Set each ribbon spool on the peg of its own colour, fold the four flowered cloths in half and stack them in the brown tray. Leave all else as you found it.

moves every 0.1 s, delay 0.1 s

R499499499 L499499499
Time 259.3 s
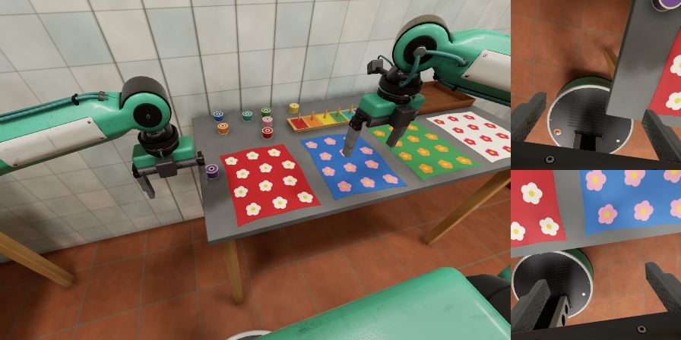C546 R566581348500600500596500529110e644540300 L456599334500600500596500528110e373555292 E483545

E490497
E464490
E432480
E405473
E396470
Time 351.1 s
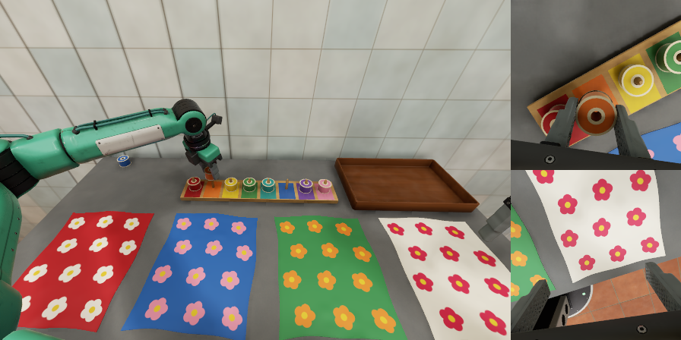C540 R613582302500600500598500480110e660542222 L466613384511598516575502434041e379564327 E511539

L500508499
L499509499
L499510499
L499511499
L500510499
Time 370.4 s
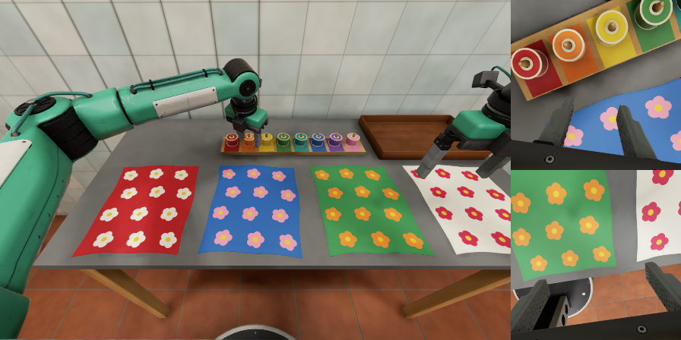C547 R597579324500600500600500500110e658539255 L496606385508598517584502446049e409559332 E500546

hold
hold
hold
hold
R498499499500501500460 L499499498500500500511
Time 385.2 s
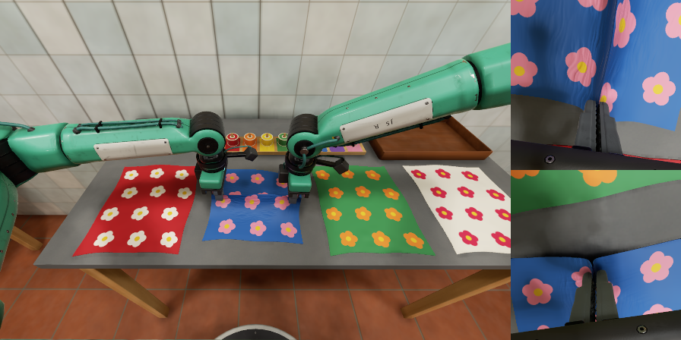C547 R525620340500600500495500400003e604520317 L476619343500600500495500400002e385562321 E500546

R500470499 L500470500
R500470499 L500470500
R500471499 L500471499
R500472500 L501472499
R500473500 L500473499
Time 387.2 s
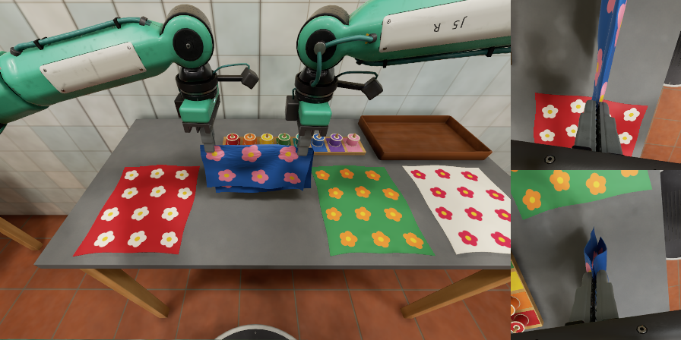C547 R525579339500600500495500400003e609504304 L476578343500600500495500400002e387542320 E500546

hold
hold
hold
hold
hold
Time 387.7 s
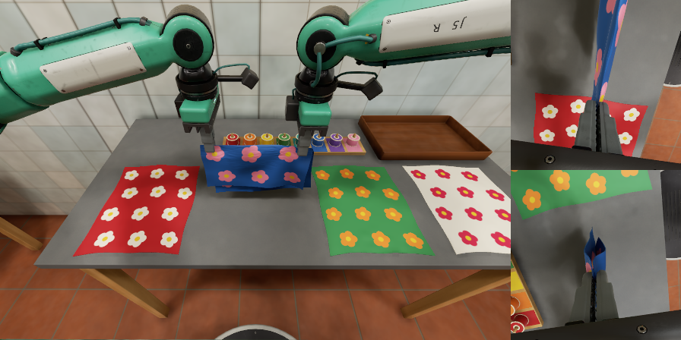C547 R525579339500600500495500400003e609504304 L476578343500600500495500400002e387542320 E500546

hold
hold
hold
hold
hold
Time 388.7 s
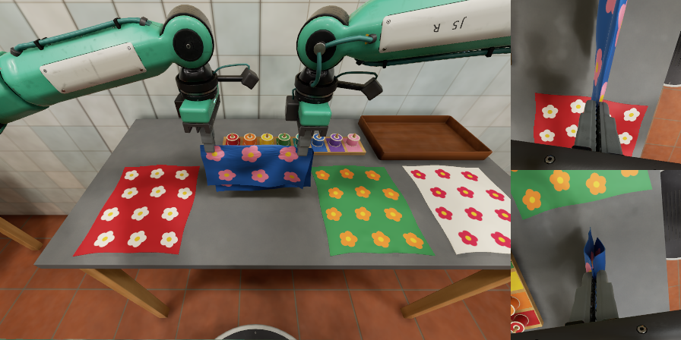C547 R525579339500600500495500400003e609504304 L476578343500600500495500400002e387542320 E500546

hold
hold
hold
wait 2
B500496500
B501489500
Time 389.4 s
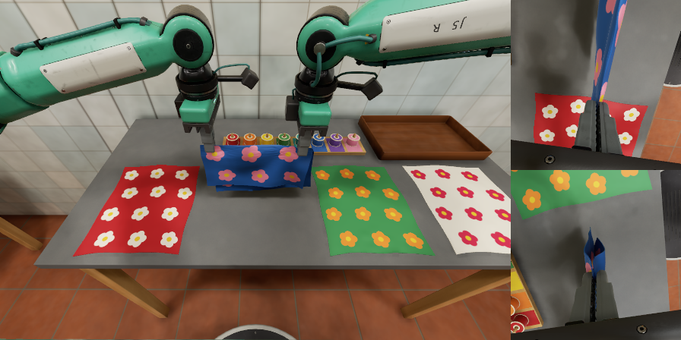C547 R525579339500600500495500400003e609504304 L476578343500600500495500400002e388542320 E500546

B502481500
B503474500
B503466500
B504459500
B505454500
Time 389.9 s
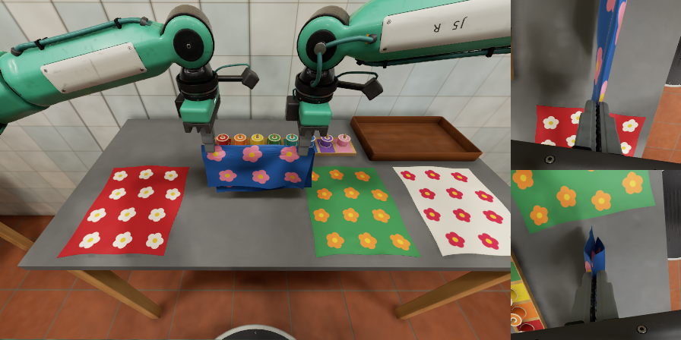C547 R525579339500600500495500400003e612504304 L476579343500600500495500400002e390542321 E500546

B505449500
B505443500
R501499499 B506438500
B506435500
B506431499
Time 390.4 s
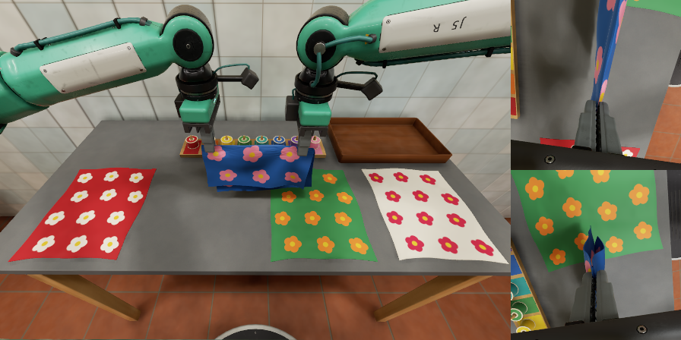C547 R525579340500600500495500400003e613504305 L476578343500600500495500400002e391542321 E500546

B507429499
B507428500
B507427500
B507428500
B507429500
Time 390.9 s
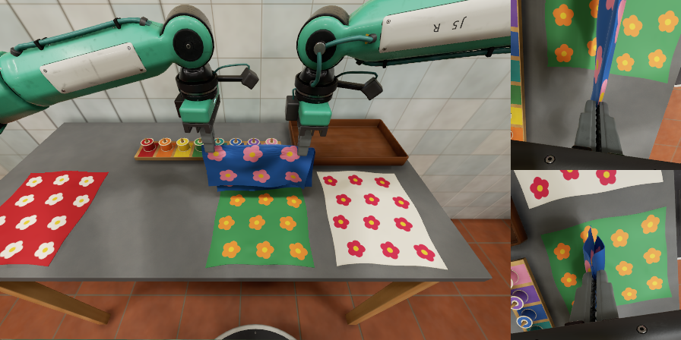C547 R525579340500600500495500400003e608504304 L476578343500600500495500400002e387542320 E500546

B507429500
B507431500
B506436499
B506440499
B505445500
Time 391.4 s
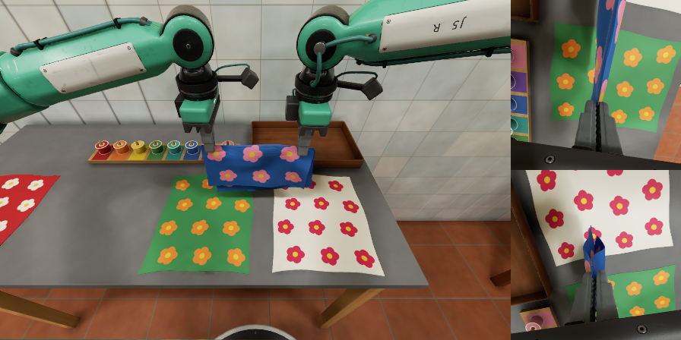C547 R524579340499600500495500400003e608504304 L476578343500600500495500400002e387542320 E500546

B505450500
B504456500
B504462500
B503468500
B502477500
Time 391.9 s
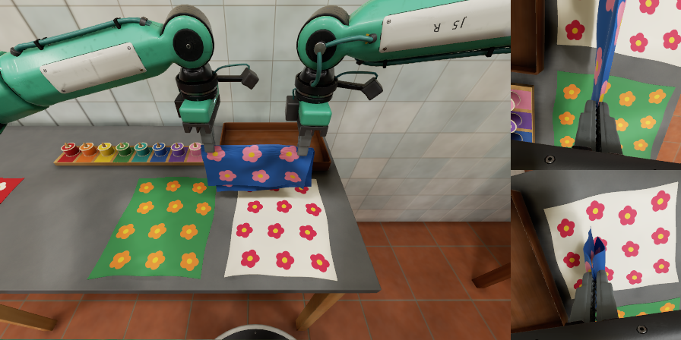C547 R524579340500600500495500400003e610504304 L476578343500600500495500400002e388542321 E500546

B502484500
B501491500
hold
hold
hold
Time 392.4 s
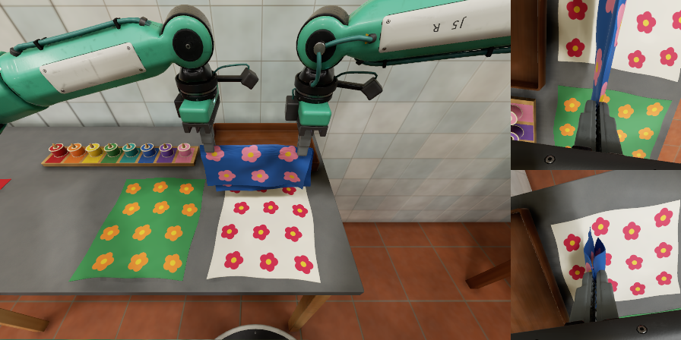C547 R525579340500600500495500400003e609504304 L476578343500600500495500400002e387542320 E500546

hold
hold
R502498504 L502498503
R503496509500499500500 L503496508500499500500
R506494516 L505494515500498500500
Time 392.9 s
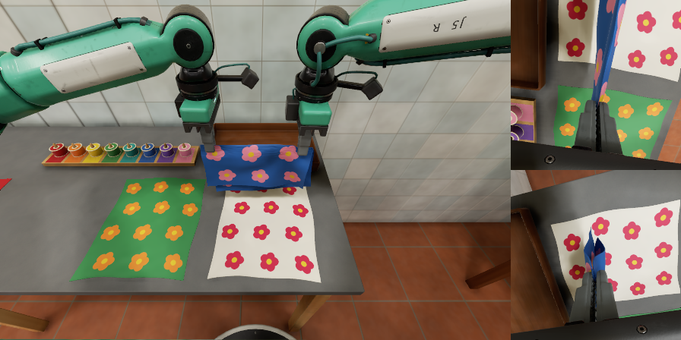C547 R525578341500600500495500400003e609505305 L476578344500600500495500400002e388542321 E500546

R507494521500499500500 L507494520
R507495523501498500500 L507495521501498500500
R507495523 L506496521501498500500
R506496523501499499500 L505496521500498500500
R505497524500499499500e492504508 L504496522
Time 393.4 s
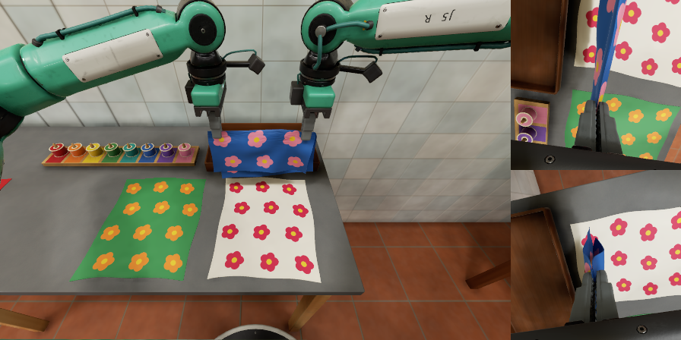C547 R528576353500600500498500400003e609507307 L479576355500600500498500400002e394541324 E500546

R504498524500499500500e491504508 L504498523
R504498524e492506509 L503499523501499500500
R503499524501499500500e490506510 L502499522
R501500524 L500499522
R500501524 L499502522
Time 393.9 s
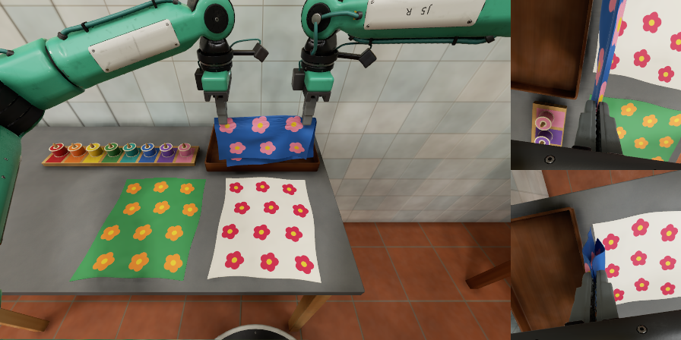C547 R530576368500600500500500400003e604510311 L481575369500600500500500400002e400541327 E500546

R500503524 L499504522
R500505524 L500505522e512501505
R501506523 L500506521e511500504
R501506518 L499505517
R500504512 L499503511
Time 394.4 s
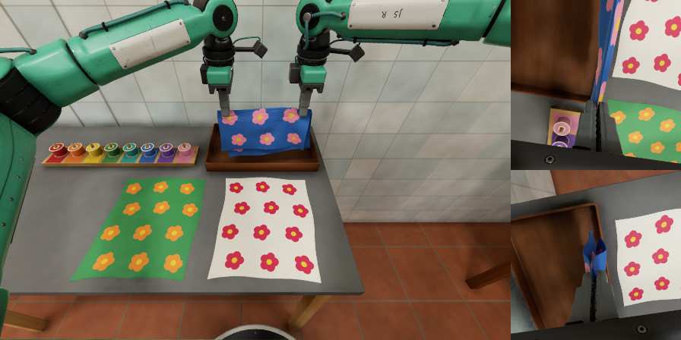C547 R530579380500600500500500400003e599514316 L481578380500600500500500400002e405542328 E500546

R500501506 L500501505
R500499501
hold
hold
hold
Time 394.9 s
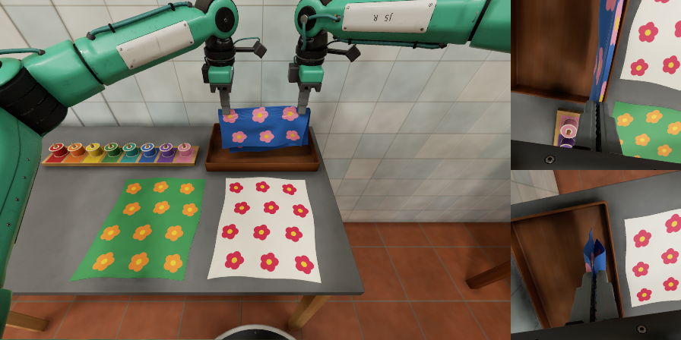C547 R530579382500600500500500400003e598515317 L481579382500600500500500400002e406542329 E500546

hold
hold
hold
hold
L499499499500500501500
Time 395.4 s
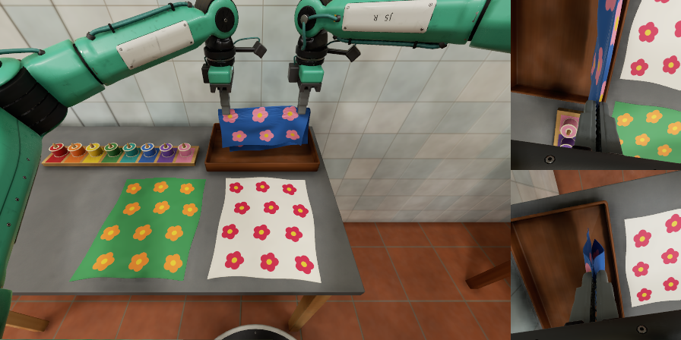C547 R530579382500600500500500400003e598515317 L481579382500600500500500400002e406542329 E500546

hold
hold
hold
hold
hold
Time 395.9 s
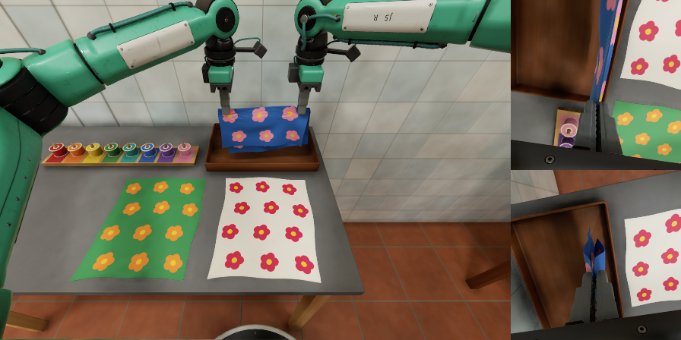C547 R530579382500600500500500400003e598515317 L481579382500600500500500400002e406542329 E500546

hold
hold
hold
hold
hold
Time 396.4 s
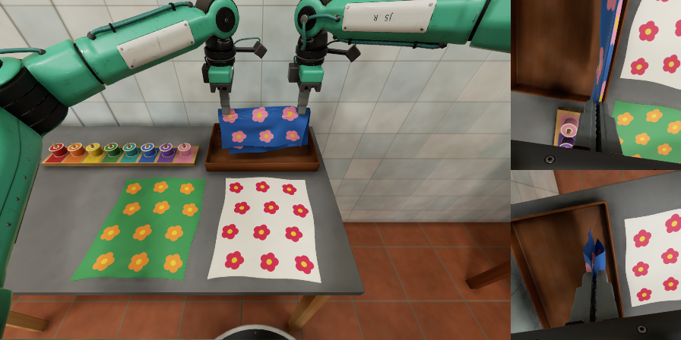C547 R530579382500600500500500400003e598515317 L481579382500600500500500400002e406542329 E500546

hold
hold
hold
hold
hold
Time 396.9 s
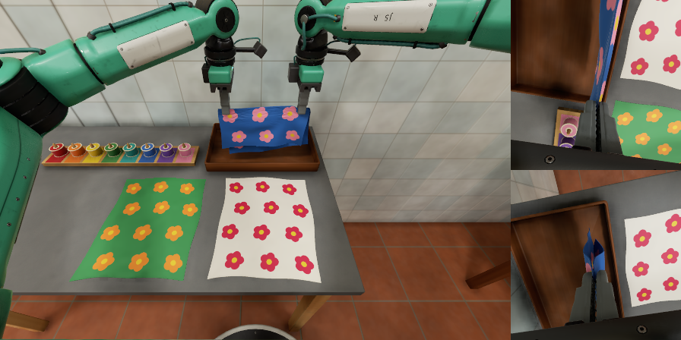C547 R530579382500600500500500400003e598515317 L481579382500600500500500400002e406542329 E500546

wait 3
R500504498 L500504498
R499509498 L500510498
R500515499 L499515499
R500517499 L499518499
R500518499 L500518499
R500516499 L500516499
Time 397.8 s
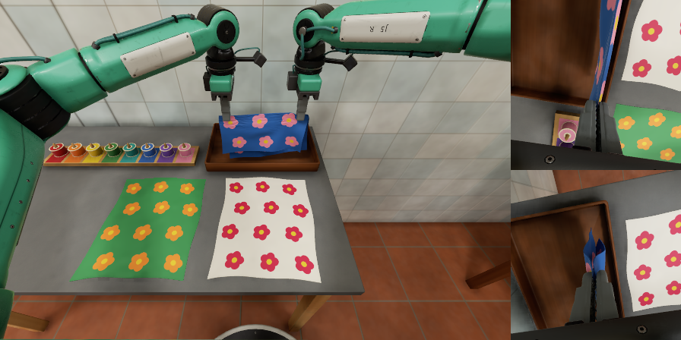C547 R530586382500600500500500400003e598518318 L481586382500600500500500400002e405547329 E500546

R500513500e495505505 L500513500
R500512501 L499512501
R500512503 L499512503
R500512505 L500512504
R501512506 L500512506
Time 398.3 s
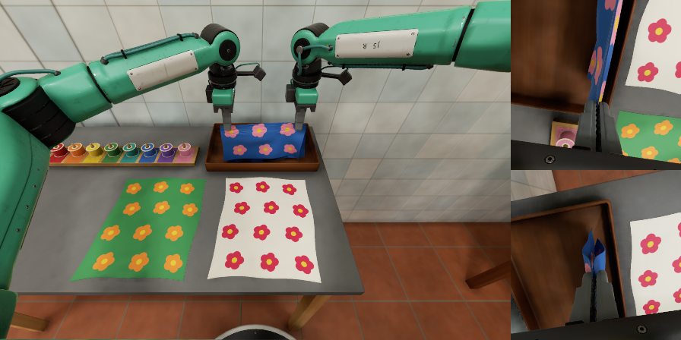C547 R530594383499600500500500400003e597521320 L481594383500600500500500400002e405551330 E500546

R501512507500500499500 L500512507
R500512509 L500512509
R500512512 L499513511
R500513513 L499514513
R501513514 L500513514e510506503
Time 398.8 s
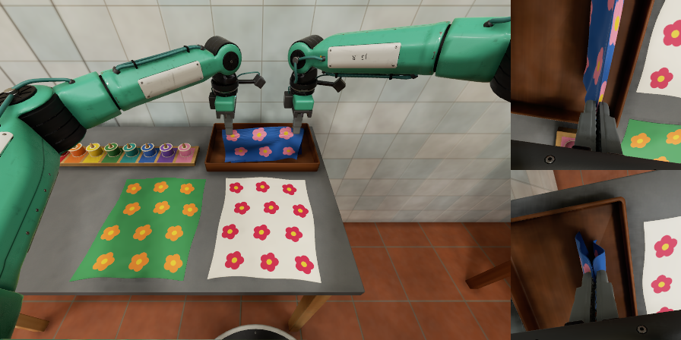C547 R530601389500600500500500400003e594526324 L481601388500600500500500400002e408555331 E500546

R501513514 L500513514e511504503
R500512513 L499512513
R500507507 L499507508
R500501502
hold
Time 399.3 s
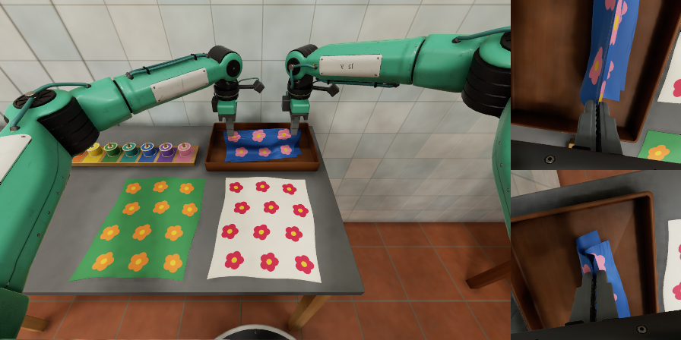C547 R530606395500600500500500400003e591530326 L481606395500600500500500400002e412556332 E500546

hold
hold
hold
hold
hold
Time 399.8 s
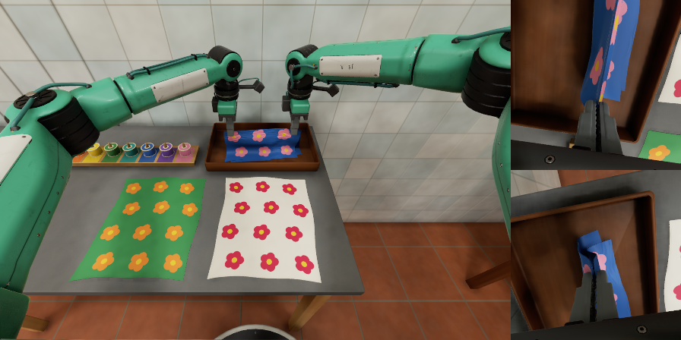C547 R530606395500600500500500400003e591530326 L481606395500600500500500400002e412556332 E500546

hold
R501503503 L499503503
R501507508 L499508508
R501512513 L499512513
R501514515 L499514516
R501516517 L499516517
R501516517 L499516517
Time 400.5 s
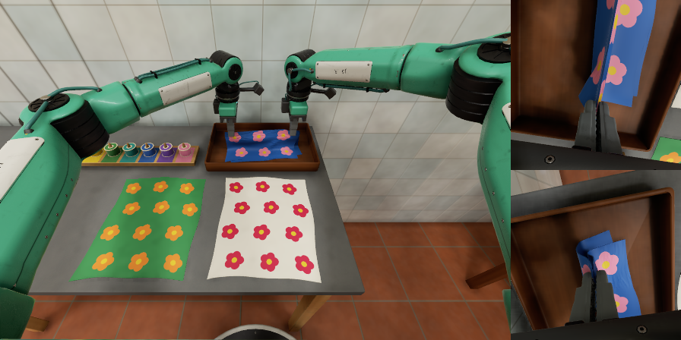C547 R530612401500600499499499400003e586537329 L481612401500600500500500400002e417559333 E500546

R500516517 L499516517
R501515516 L499515516
R501514516 L499515515
R501512515 L499514514
R500511513 L499511513
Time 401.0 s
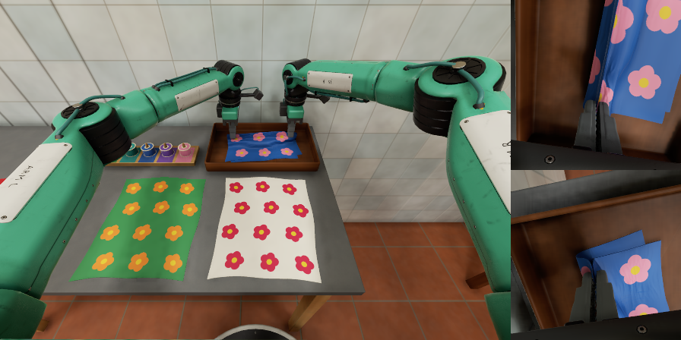C547 R530621411500600499499499400003e578546333 L481621411500600500500500400002e426564335 E500546

R501509510 L499508511500500501500
R501505505 L499505506
hold
hold
hold
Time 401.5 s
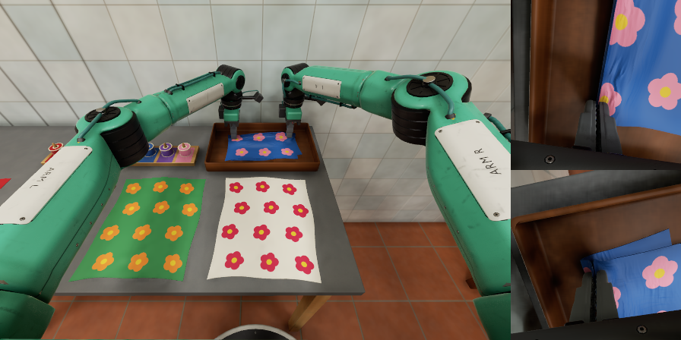C547 R530624414500600500499500400003e574549333 L481624414500600500500500400002e431565335 E500546

R501499499500500500531 L499499499500500500532
hold
hold
hold
R499498498
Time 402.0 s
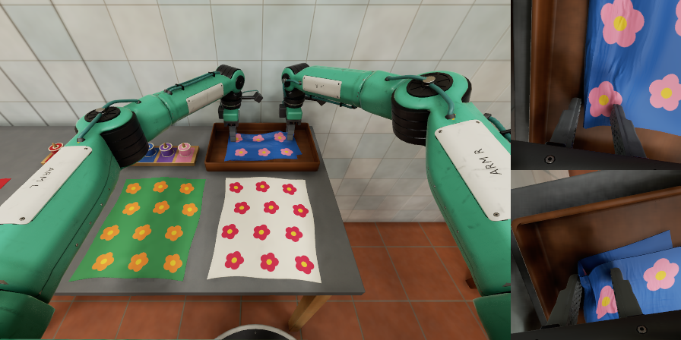C547 R530624414500600500499500400034e574549333 L481624414500600500500500400034e431565335 E500546

hold
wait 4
R500499498 L499498498
hold
hold
L500499498
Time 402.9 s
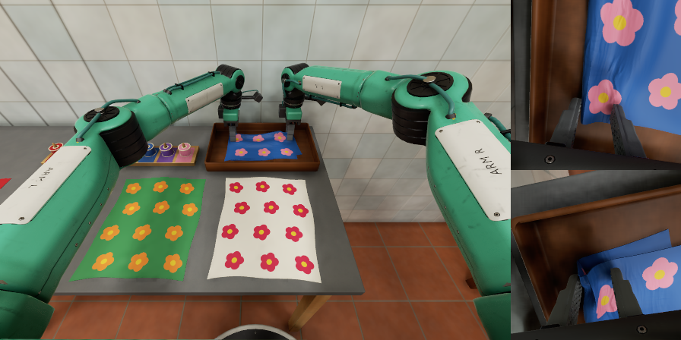C547 R530624414500600500499500400034e574549333 L481624414500600500500500400034e431565335 E500546

hold
R500498498 L500498498
R500493500 L500493500
R500486501 L500487501
R500479501 L500480501
R500474501e494499501 L499474501e507486501
R500471498e495486498 L500470498e504483500
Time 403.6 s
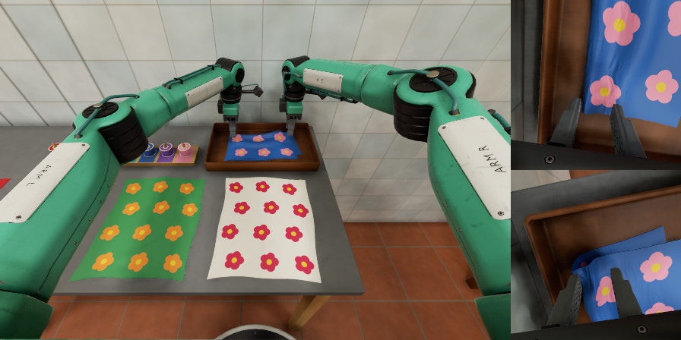C547 R530616415500600500500500400034e574546333 L481616415500600500500500400034e432561335 E500546

R500473494 L500471495
R500481495 L499482495
R500494497 L499494497
hold
hold
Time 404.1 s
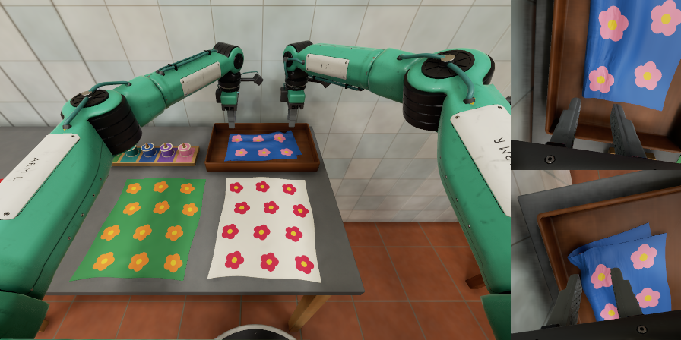C547 R530609414500600500500500400034e574541332 L481609414500600500500500400034e431557335 E500546

R500497489500500500506 L500497489501500500506
R500495477 L500495478
R500494465 L500493465
R500494456 L501494457
R500496452 L500496454e467499493
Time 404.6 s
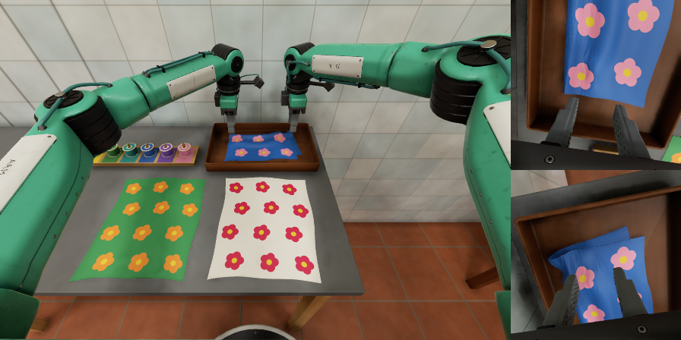C547 R530608401500600500500500400040e587533328 L481607401499600501500501400040e417557333 E500546

R500498451 L500498452499500499500e470499493
R500500452 L501498452e473500492
R501501452e522487487 L501500453
R501501451499501500500 L502501452499501500500
R501500452 L503501452
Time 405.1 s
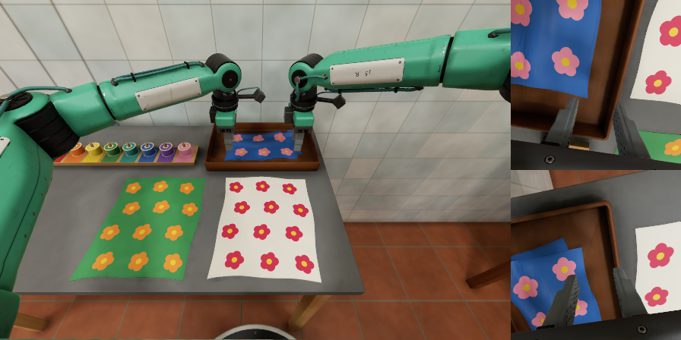C547 R530608373500600500499500400040e601524320 L482607374500600501499501400040e401556329 E500546

R502503452500501500500 L503503452500501500500
R501502453500501500500 L502503454500501499500
R501503451499501500500e512491489 L502504453499501499500
R500503452 L502505453
R500506453 L501507453
